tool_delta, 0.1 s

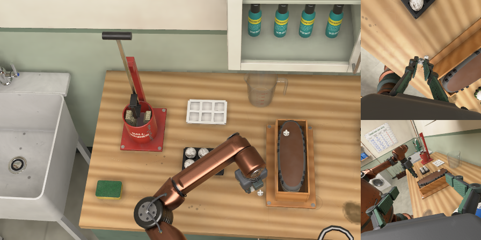R 532 1540 695, -93 30 23, 29 15 95, 138. L 102 1766 693, 5 99 10, 87 -9 48, 19. Camera 1872, -7 87 48, 100 9 0

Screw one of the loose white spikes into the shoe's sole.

R500501500 L492531462493504479481
